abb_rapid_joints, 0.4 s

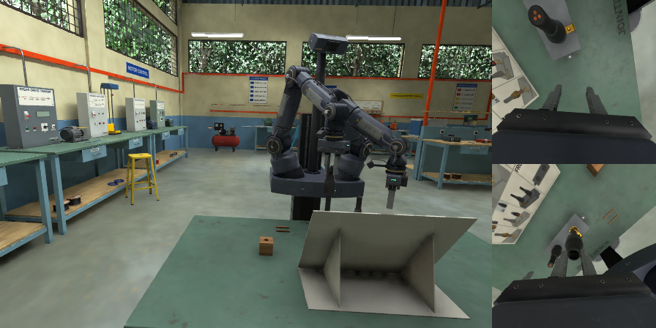R joints -57 36 -34 97 1 61 69, 415 -18 300, 0 0 -100, -68 -73 0, 24. L joints -53 67 -82 113 -121 -59 12, 419 218 182, 0 0 -100, -89 46 0, 48. Torso joints 590. Base. Camera 1428 -295 515, -98 -5 -19, -6 100 3
T_ROB_R: MoveAbsJ [-56.9,35.9,-33.7,97.4,1.4,60.9,69.3], vmax, fine, tool0;
T_ROB_R: g_MoveTo 24.4;
T_ROB_L: MoveAbsJ [-52.9,67.4,-82.5,112.8,-121.5,-58.8,11.9], vmax, fine, tool0;
T_ROB_L: g_MoveTo 47.7;
Set_torso [589.6];
Set_base [0.0,0.0,0.0];

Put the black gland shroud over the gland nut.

T_ROB_R: MoveAbsJ [-51.2,37.6,-27.2,100.3,-1.7,54.7,71.8], vmax, fine, tool0;
T_ROB_R: g_MoveTo 0.0;
T_ROB_L: MoveAbsJ [-52.8,67.4,-82.4,112.8,-121.4,-58.8,11.8], vmax, fine, tool0;
